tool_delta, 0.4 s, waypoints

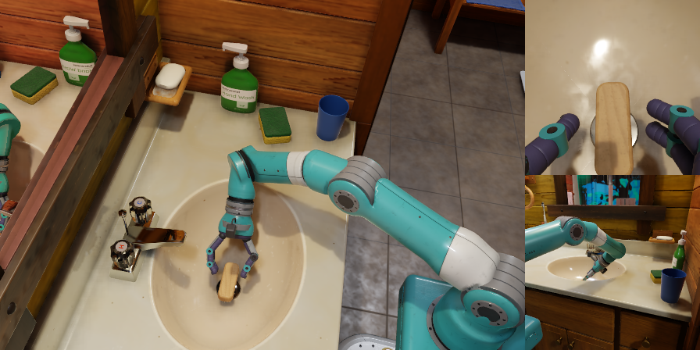R 0 988 552, -11 72 -69, -99 0 16, 49, tips 0 -32 122, 10 31 123, -10 31 123. Camera 1749, 6 77 64, 100 -7 0

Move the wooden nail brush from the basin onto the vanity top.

R473500532499500501501t500500500i500500500m500500500
